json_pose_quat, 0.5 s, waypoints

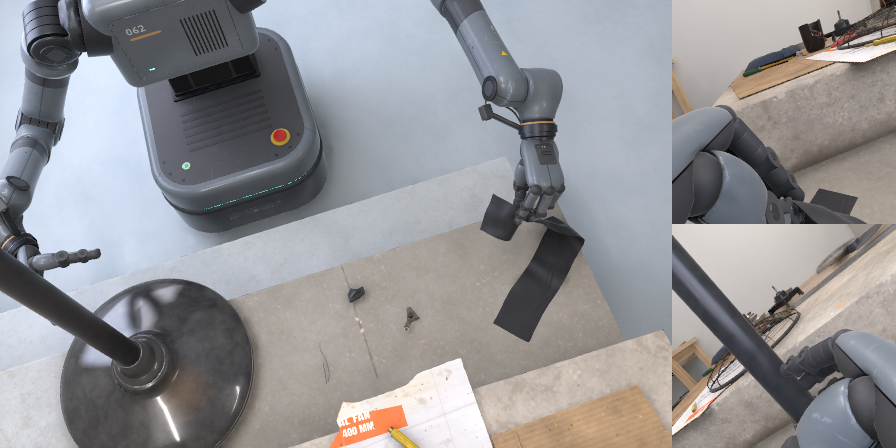R 542 -269 221, 35 92 -18, 94 -34 9, 96, tips 17 -13 122, 29 106 124, 6 107 125, -18 107 121. L 631 501 146, 37 -35 -86, -92 -3 -39, 0, tips 17 -40 124, 24 -52 125, 6 -46 123, -14 -43 56. Camera 1102 163 1302, -44 1 -90, 27 95 -12
{"right": {"position": [0.542, -0.269, 0.221], "rotation": [0.340, -0.612, -0.463, -0.543], "gripper": 0.096, "thumb": [0.017, -0.013, 0.122], "index": [0.029, 0.106, 0.124], "middle": [0.006, 0.107, 0.125], "ring": [-0.018, 0.107, 0.121]}, "left": {"position": [0.631, 0.501, 0.146], "rotation": [0.014, -0.669, 0.695, -0.264], "gripper": 0.000, "thumb": [0.017, -0.040, 0.124], "index": [0.024, -0.052, 0.125], "middle": [0.006, -0.046, 0.123], "ring": [-0.014, -0.043, 0.056]}}

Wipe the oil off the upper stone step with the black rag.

{"left": {"position": [0.628, 0.487, 0.114], "rotation": [-0.006, -0.633, 0.731, -0.255], "thumb": [0.018, -0.056, 0.118], "index": [0.023, -0.039, 0.120], "middle": [0.006, -0.041, 0.121], "ring": [-0.013, -0.043, 0.056]}}
